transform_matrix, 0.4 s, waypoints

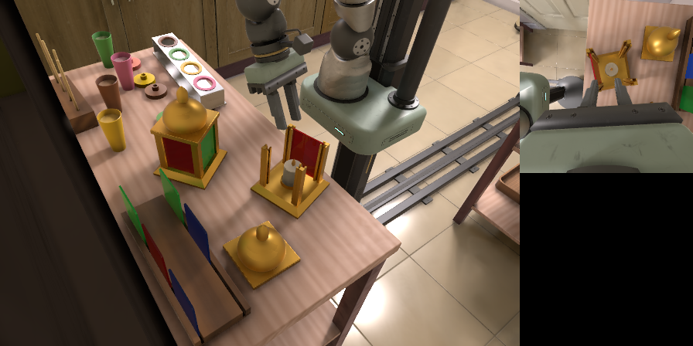R 430 219 159, -7 40 -91, 98 18 0, 30. Camera 824 664 632, -41 -55 -73, -82 57 3
matrix: -0.162 0.984 -0.072 0.430 0.898 0.178 0.402 0.219 0.408 0.000 -0.913 0.159; gripper: 0.030

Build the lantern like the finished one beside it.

matrix: 0.226 0.969 0.101 0.509 0.884 -0.248 0.396 0.239 0.408 0.000 -0.913 0.153; gripper: 0.045
